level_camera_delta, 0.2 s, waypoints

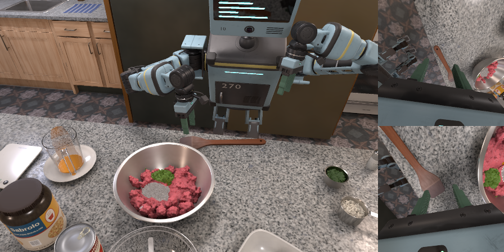R -15 674 812, 10 99 -14, -37 -9 -92, 56. L 344 546 863, -18 96 -21, -62 -27 -74, 58. Camera 798, -1 64 77, 100 2 0

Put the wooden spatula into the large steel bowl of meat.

R548511512506485507500 L500499500500500500500
